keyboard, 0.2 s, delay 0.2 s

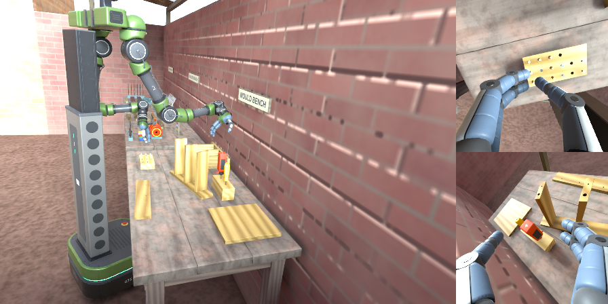R -8 425 1636, -15 58 -80, -85 34 40, 94, tips 0 -56 145, 12 55 147, -12 55 147. L -514 600 1917, 19 98 -2, 3 -3 -100, 8, tips 0 13 145, 12 -12 147, -12 -12 147. Base. Camera 745, 3 31 95, 100 -8 0

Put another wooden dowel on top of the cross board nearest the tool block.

L> a6 f21 s2 j2
